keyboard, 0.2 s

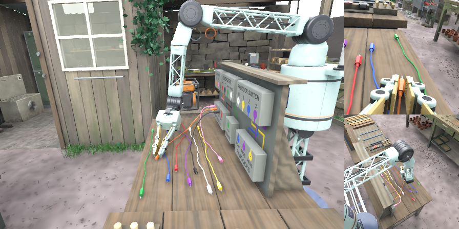R -84 468 845, -26 50 -83, -95 0 30, 13. Camera 494, -1 32 95, 100 4 0

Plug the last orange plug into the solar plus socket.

> d1 r6 w3 x13
